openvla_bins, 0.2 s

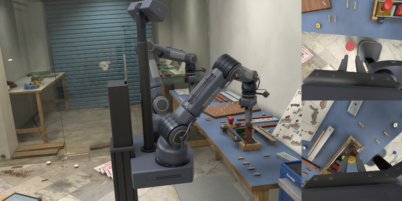R 508 100 1485, 7 97 24, -61 23 -76, 25. L 260 -43 1825, 7 97 23, 11 23 -97, 23. Base. Camera 1499, -6 -97 -24

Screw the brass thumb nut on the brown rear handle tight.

128 128 128 134 211 148 45 128 128 128 128 128 128 53 128 128 128
